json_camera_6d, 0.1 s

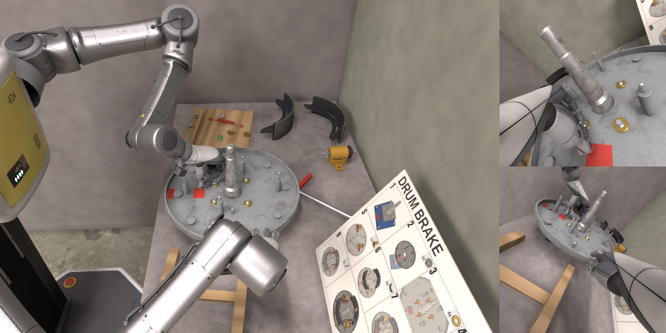R 15 243 825, 0 75 66, 13 -66 74, 38, tips 31 105 101, 29 155 105, 4 164 112, -19 156 105. L -101 47 1056, 8 72 68, -83 43 -36, 3, tips 18 -37 119, 19 -66 121, 7 -47 72, -11 -44 64. Base. Camera 804, 0 -76 -65
{"right": {"position": [0.015, 0.243, 0.825], "rotation": [-0.992, -0.082, 0.097, 0.127, -0.657, 0.743], "gripper": 0.038, "thumb": [0.031, 0.105, 0.101], "index": [0.029, 0.155, 0.105], "middle": [0.004, 0.164, 0.112], "ring": [-0.019, 0.156, 0.105]}, "left": {"position": [-0.101, 0.047, 1.056], "rotation": [0.552, 0.541, -0.635, -0.830, 0.427, -0.358], "gripper": 0.003, "thumb": [0.018, -0.037, 0.119], "index": [0.019, -0.066, 0.121], "middle": [0.007, -0.047, 0.072], "ring": [-0.011, -0.044, 0.064]}, "base": [0.000, 0.000, 0.000]}

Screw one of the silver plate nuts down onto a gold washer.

{"right": {"position": [0.017, 0.244, 0.827], "rotation": [-0.992, -0.084, 0.093, 0.126, -0.653, 0.747], "gripper": 0.038, "thumb": [0.031, 0.105, 0.101], "index": [0.029, 0.155, 0.105], "middle": [0.005, 0.166, 0.109], "ring": [-0.019, 0.156, 0.106]}, "left": {"position": [-0.100, 0.060, 1.067], "rotation": [0.507, 0.563, -0.652, -0.859, 0.390, -0.332], "gripper": 0.000, "thumb": [0.021, -0.069, 0.106], "index": [0.025, -0.035, 0.103], "middle": [0.007, -0.047, 0.069], "ring": [-0.011, -0.045, 0.061]}, "base": [0.000, 0.000, 0.000]}
